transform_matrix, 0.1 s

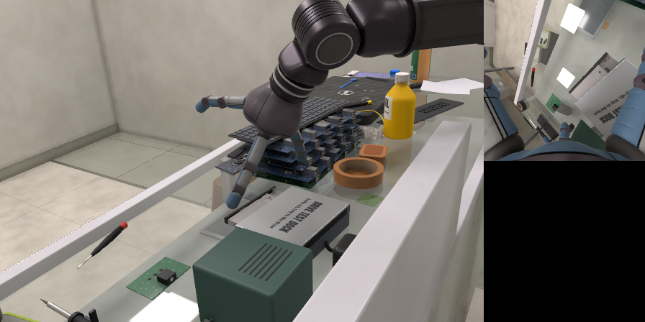R 514 -600 119, -1 -58 -81, 5 81 -58, 142, tips 0 -108 127, 96 55 129, -95 55 129. Camera 1038 -217 400, -74 -54 -40, -56 82 -7
matrix: -0.999 0.050 -0.007 0.514 0.044 0.811 -0.583 -0.600 -0.024 -0.583 -0.812 0.119; gripper: 0.142; thumb: 0.000 -0.108 0.127; index: 0.096 0.055 0.129; middle: -0.095 0.055 0.129

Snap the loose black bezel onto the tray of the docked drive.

matrix: -1.000 0.025 0.002 0.518 0.023 0.937 -0.350 -0.567 -0.010 -0.349 -0.937 0.088; thumb: 0.000 -0.109 0.127; index: 0.095 0.055 0.129
